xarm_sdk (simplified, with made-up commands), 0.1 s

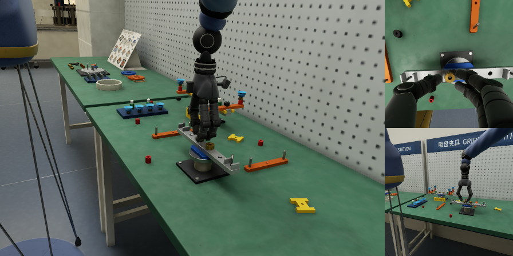R 565 -382 117, 0 0 -100, -8 -100 0, 27, tips 0 -26 177, 15 24 178, -15 24 178. Base. Camera 152 -1046 446, 46 80 -38, 88 -48 6
arm.set_servo_cartesian([564.7, -381.8, 116.6, 180.0, -0.3, -4.8])
arm.set_gripper_position(153)
arm.move_thumb(0.0, -25.7, 176.9)
arm.move_index(15.2, 24.1, 177.7)
arm.move_middle(-15.2, 24.3, 178.5)
base.move(0.0, 0.0, 0.0)

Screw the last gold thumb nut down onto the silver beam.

arm.set_servo_cartesian([563.5, -382.6, 112.9, 179.5, -0.3, 18.7])
arm.set_gripper_position(151)
arm.move_thumb(0.0, -25.6, 176.9)
arm.move_index(15.2, 23.5, 177.7)
arm.move_middle(-15.2, 24.2, 178.5)
